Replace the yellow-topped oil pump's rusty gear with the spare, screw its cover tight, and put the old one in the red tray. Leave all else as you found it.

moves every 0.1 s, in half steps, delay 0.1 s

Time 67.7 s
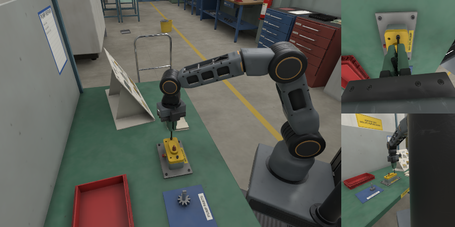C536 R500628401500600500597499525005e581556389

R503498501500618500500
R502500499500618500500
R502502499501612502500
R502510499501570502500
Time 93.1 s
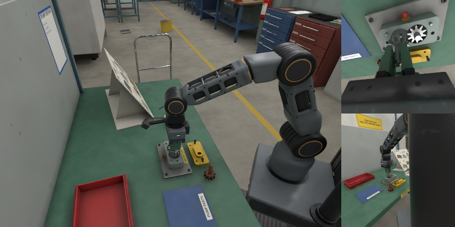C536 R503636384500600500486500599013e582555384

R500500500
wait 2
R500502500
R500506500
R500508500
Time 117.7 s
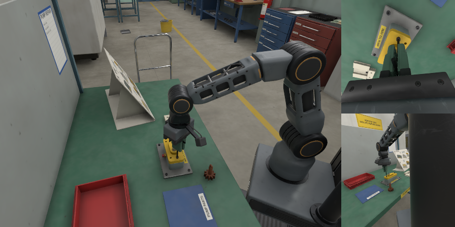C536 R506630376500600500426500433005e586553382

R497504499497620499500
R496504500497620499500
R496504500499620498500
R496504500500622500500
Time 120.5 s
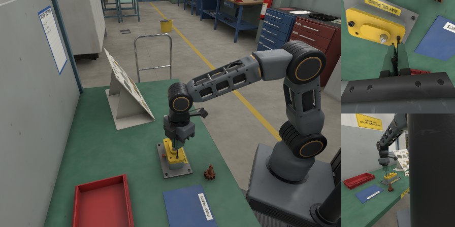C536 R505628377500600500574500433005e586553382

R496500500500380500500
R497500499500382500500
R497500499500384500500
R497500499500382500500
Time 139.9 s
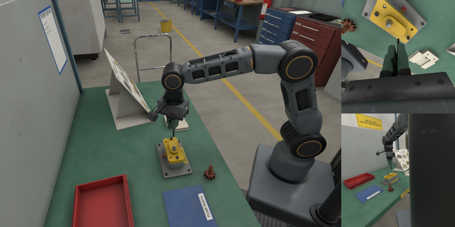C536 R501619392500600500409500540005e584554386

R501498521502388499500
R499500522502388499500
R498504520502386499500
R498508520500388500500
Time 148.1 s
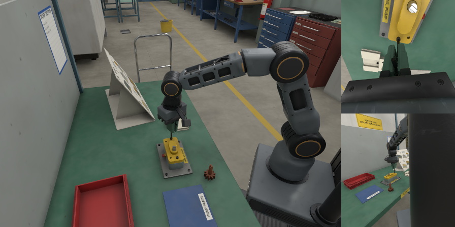C536 R500630401499600501420500440005e581556389

hold
hold
R497504499499550498500
R497504499497600499500
R496504500498618501500
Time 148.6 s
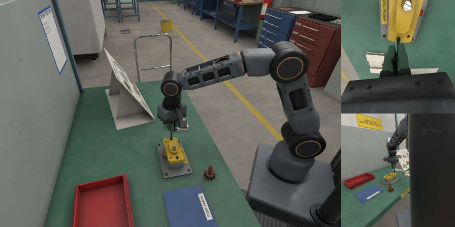C536 R500630400500600500408500461005e581556389

R496504500500618500500
R496504500500620500500
R497504502498620501500
R497504502499622503500
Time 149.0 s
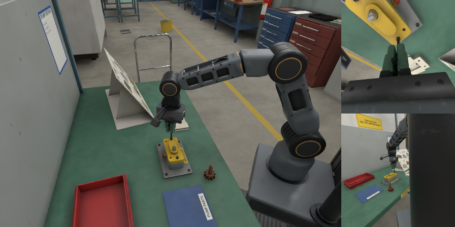C536 R499630400500600501411500545005e580556389

R498504504498622501500
R498504504498622501500
R498504504498620501500
R499504503500620500500
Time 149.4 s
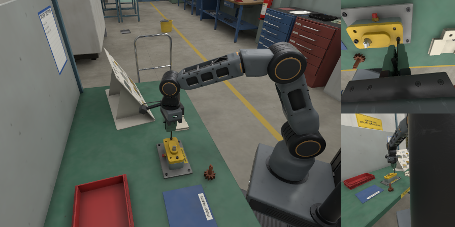C536 R499630401499600500479500598005e580557389

R499504503500620500500
R500504504498620501500
R502504503498622501500
R502504503498620501500
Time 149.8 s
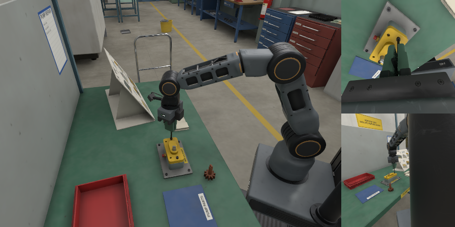C536 R499630402500600500562500579005e580557389

R503504501498620501500
R503504501500620500500
R503504501500622500500
R503504501498622501500
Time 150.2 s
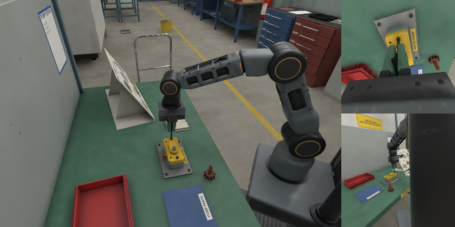C536 R500630402500600500600500501005e580556389

R502504499499620503500
R502504499500620500500
R501504497500622500500
R501504497498620501500
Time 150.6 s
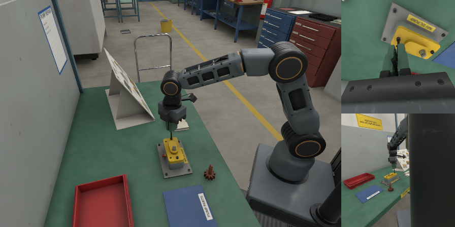C536 R500630402500600500564500423005e581556389

R501502497499610503500
R501496497501570502500
R500490500500520500500
R498490501500456500500
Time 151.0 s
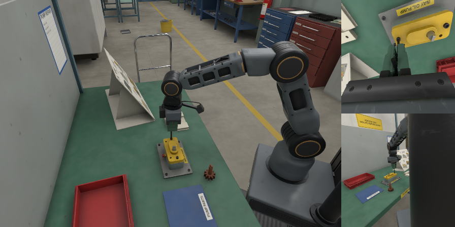C536 R501630401500600501507501400005e581556389

R499494503500408500500
R499500503502386499500
R498500504502382499500
R497500502502382499500
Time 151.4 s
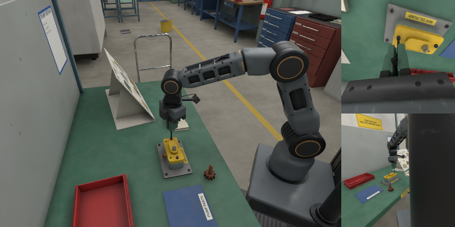C536 R500628402500600501567501426005e581556389

R497500502502382499500
R497500499502384499500
R497500499501382497500
R497500499501382497500
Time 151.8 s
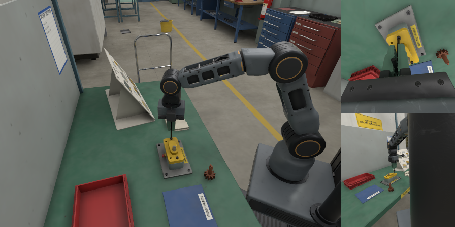C536 R500628402500600501600500504005e581556389

R497500499500380500500
R496498498500380500500
R498498497502382499500
R498500497502382499500
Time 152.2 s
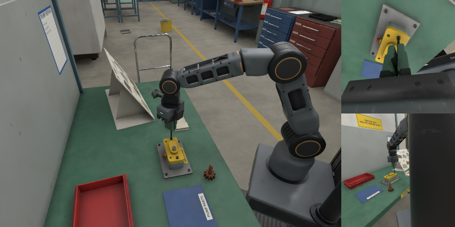C536 R499628402500600501559500581005e580556389

R501500497500382500500
R501500497500382500500
R501498497502384499500
R501498497502382499500
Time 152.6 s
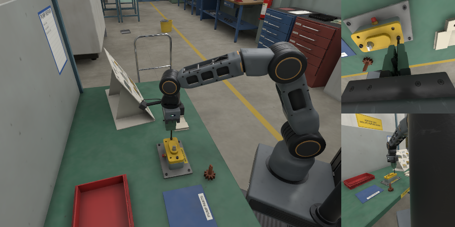C536 R499628401499600500475500597005e580556389

R503500498502380499500
R503500498502382499500
R503500498502380499500
R503500501502382499500
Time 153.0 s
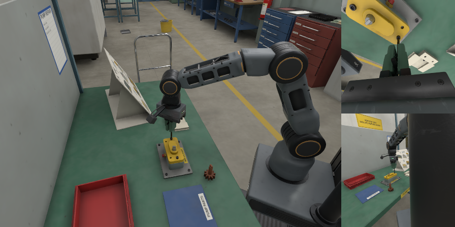C536 R499628400500600501409500542005e581556389

R503500501502382499500
R503500501502382499500
R503502501500388500500
R503510501499432498500
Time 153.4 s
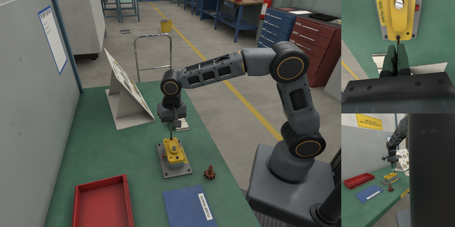C536 R500628400500600501410500456005e581556389

R501516502500476500500
R500512500500496500500
hold
hold
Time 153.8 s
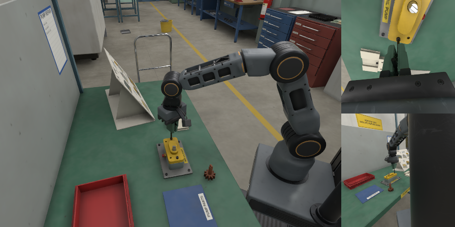C536 R500630401499600500421500439005e581556389

R498504501500550500500
R497504499500600500500
R496504500498618501500
R496504500498620501500
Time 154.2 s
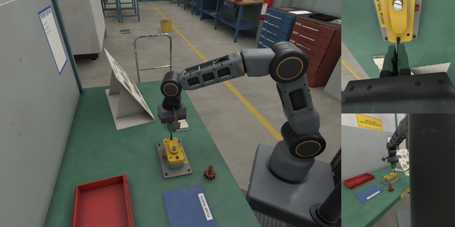C536 R500630400500600501402500480005e581556389

R496504500498622501500
R497504502500620500500
R497504502498620501500
R498504504498620501500
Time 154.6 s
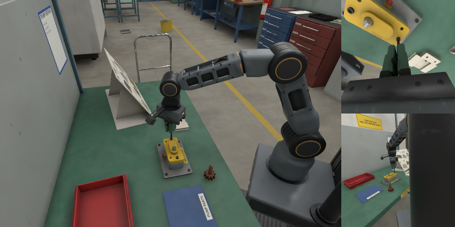C536 R499630401500600501422499563005e580556389

R498504504498622501500
R498504504500620500500
R499504503500620500500
R500504504498620501500
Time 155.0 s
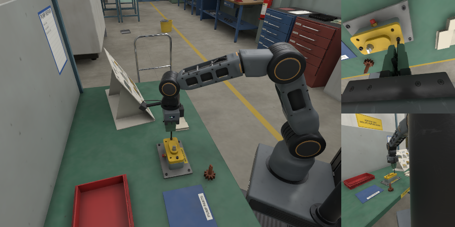C536 R499630401500600501500499600005e580557389

R502504503498622501500
R502504503498620501500
R502504503500620500500
R502504503498622501500
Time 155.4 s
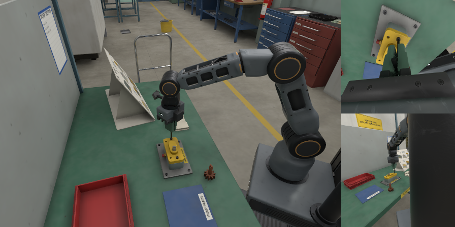C536 R499630402500600500577500563005e580557389

R503504501498622501500
R503504501500620500500
R502504499500622500500
R503504498500622500500
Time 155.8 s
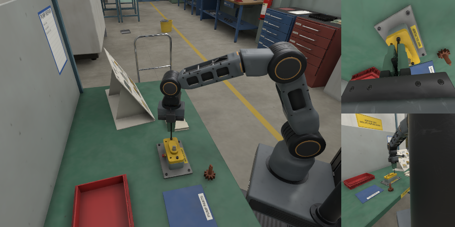C536 R500630402500600500598500480005e580556389

R503504498499622503500
R503504498499622503500
R501504497498622501500
R501502497499614498500
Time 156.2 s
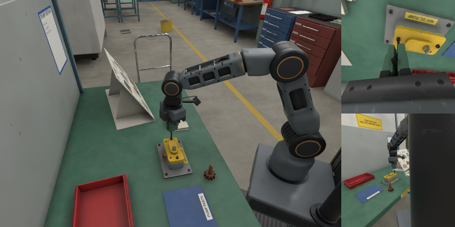C536 R501630402499600500547501412005e581556389

R499496498500574500500
R500490500500520500500
R498490501500456500500
R499494503500406500500
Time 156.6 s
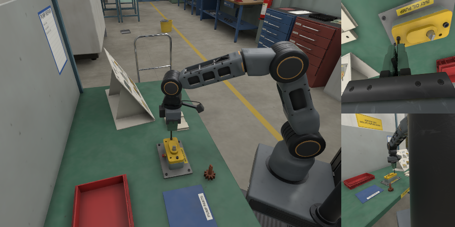C536 R501629401500600500512500401005e581556389

R499500503502386499500
R499500503502384499500
R497500502502382499500
R497500502500380500500
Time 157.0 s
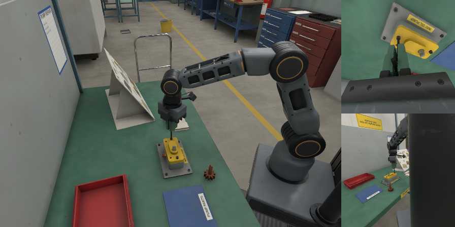C536 R500629402500600501581500442005e581556389

R497500502500380500500
R497500499502382499500
R496500498502382499500
R496500498502380499500
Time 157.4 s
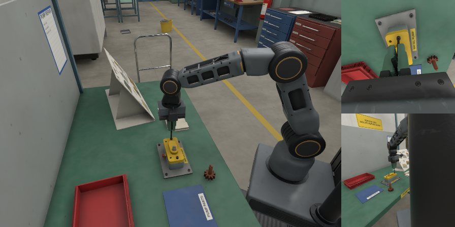C536 R499629402500600501596500526005e581556389

R497498499502380499500
R499498498502382499500
R500500496501382497500
R500500496501382497500
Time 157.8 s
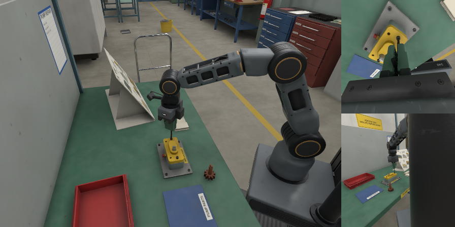C536 R499629402500600501540499592005e580556389

R499500498500380500500
R501500497500382500500
R502500496502384499500
R502498496502380499500
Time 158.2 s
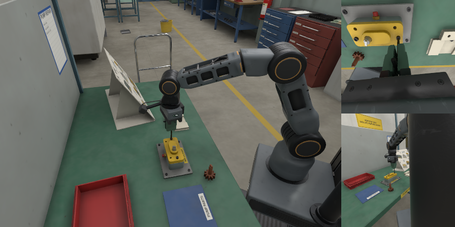C536 R499629401500600500455500589005e580556389

R502498499500380500500
R503500501500382500500
R504500500502380499500
R504500500502380499500
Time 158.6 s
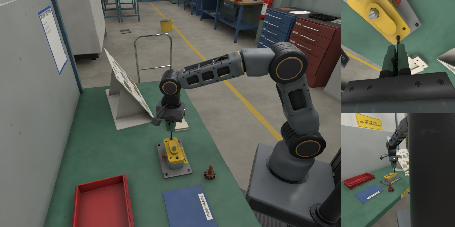C536 R500628400500600500402500521005e581556389

R503500501502382499500
R504502502500388500500
R503508501500430500500
R501516502500474500500
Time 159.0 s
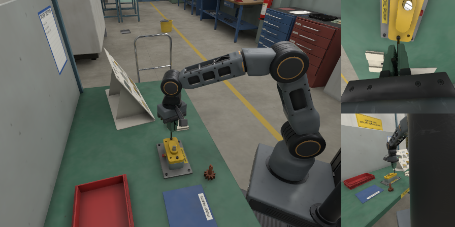C536 R500629401500600500418500443005e581556389

R500514500
hold
hold
R497504499500550500500
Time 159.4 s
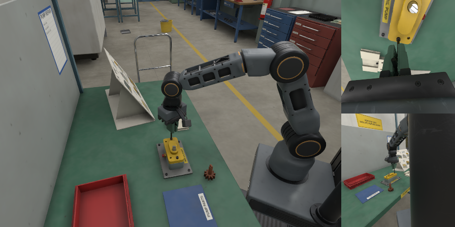C536 R500630401499600500421500439005e581556389

R497504499500598500500
R496504500500618500500
R496504500498620501500
R497504502498620501500
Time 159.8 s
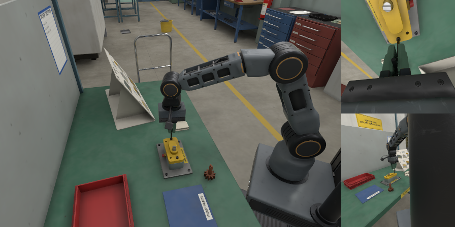C536 R500630400500600501400500502005e581556389

R497504502498622501500
R497504502498620501500
R497504502498620501500
R498504504500622500500
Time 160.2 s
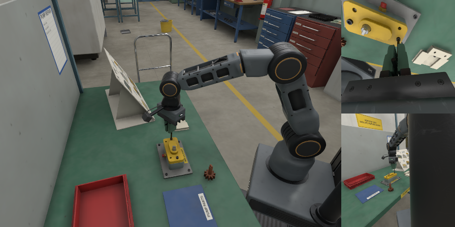C536 R499630401500600500438499579005e580556389

R498504504500622500500
R500504504498622501500
R500504504498622501500
R500504504498622501500
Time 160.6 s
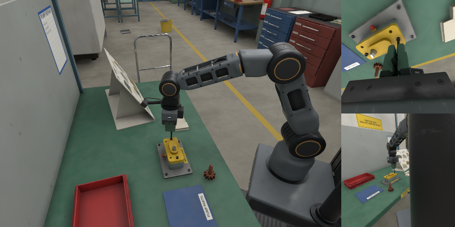C536 R499630401500600500522500597005e580557389

R502504503500620500500
R502504503500622500500
R504504502500620500500
R503504501499622503500
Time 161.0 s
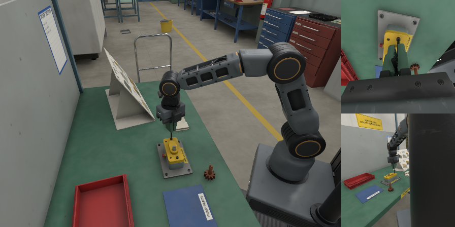C536 R499630402500600500590500545005e580557389

R503504501499622503500
R503504501498622501500
R502504499500622500500
R502504499500620500500
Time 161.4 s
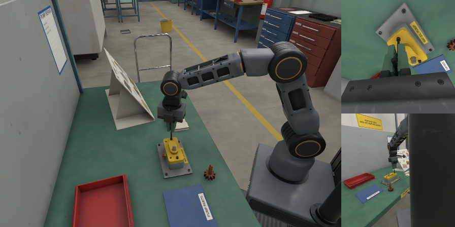C536 R500630402500600500591500458005e580556389

R502504499498620501500
R501504497498622501500
R501502497500614500500
R501496497500572500500
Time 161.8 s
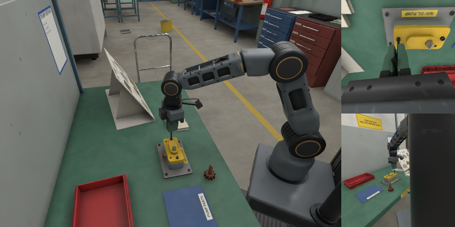C536 R501630402500600500527500404005e581556389

R500490500501520502500
R498490501501456502500
R499494503502408499500
R498500504501386497500
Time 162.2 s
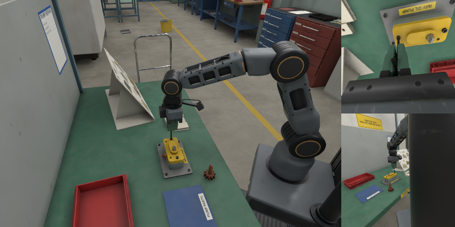C536 R500629401499600501530501405005e581556389

R498500504502382499500
R498500501500384500500
R498498501500384500500
R497500502502380499500
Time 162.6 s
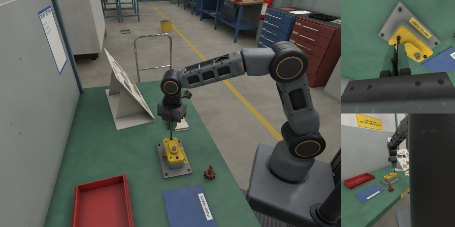C536 R500629402500600500592501461005e581556389

R496500500502380499500
R496500498501382497500
R498500497502380499500
R499500498502380499500
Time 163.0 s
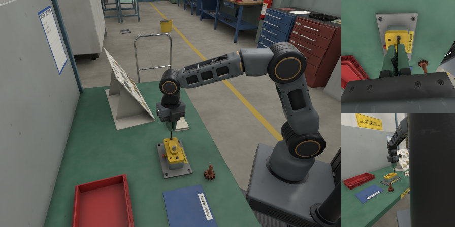C536 R499629402500600500589500546005e580556389

R499498498502380499500
R498498497500380500500
R498500497500382500500
R501500497502382499500
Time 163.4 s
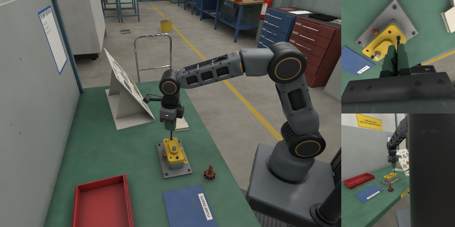C536 R499629401499600500519500598005e580556389

R501500497502382499500
R501500497502382499500
R503500498502380499500
R503500498502382499500
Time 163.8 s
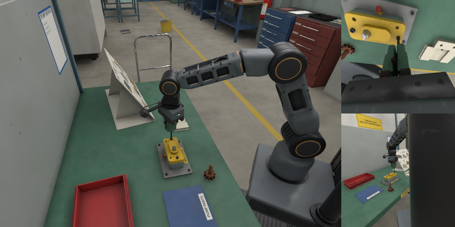C536 R499629401500600501436499577005e580556389

R503498498502382499500
R503500501502380499500
R503500501501382497500
R504500502501382497500
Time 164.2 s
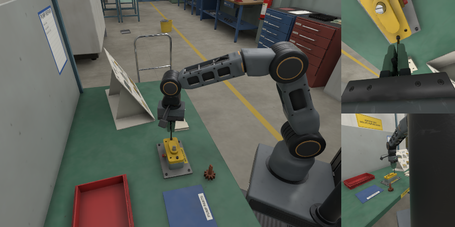C536 R500629400500600501400500499005e581556389

R503502501500390500500
R503508501500430500500
R503516501500476500500
R500514500500496500500
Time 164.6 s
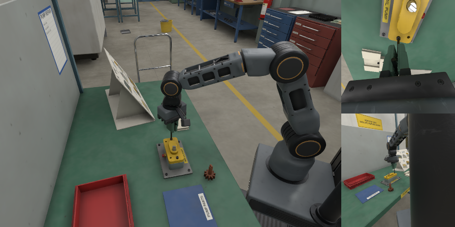C536 R500630401500600500420500440005e581556389

hold
hold
R498504501500550500500
R497504499498600501500
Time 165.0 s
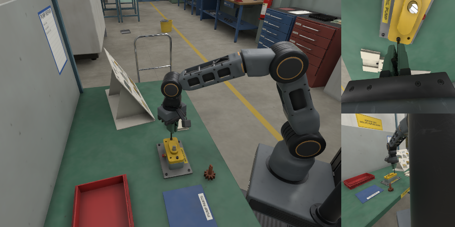C536 R500630400500600501418500443005e581556389

R496504500498620501500
R496504500500622500500
R496504500500624500500
R497504502498624501500
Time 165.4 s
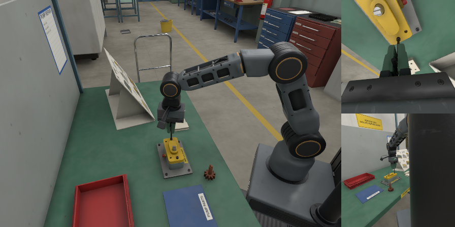C536 R500630400500600501403500526005e580556389

R497504502498622501500
R498504504498622501500
R498504504498624501500
R498504504498624501500
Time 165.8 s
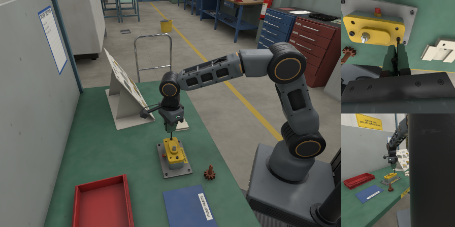C536 R499630401500600500459499591005e580557389

R499504503500624500500
R500504504500624500500
R500504504498620501500
R502504503498622501500
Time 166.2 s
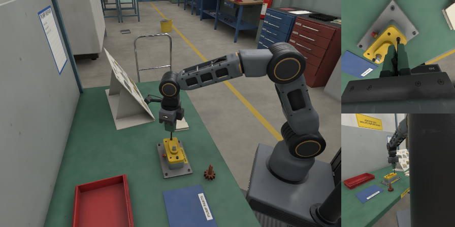C536 R499630402500600501547500588005e579557389

R502504503498622501500
R503504501500624500500
R503504501500624500500
R503504501500618500500
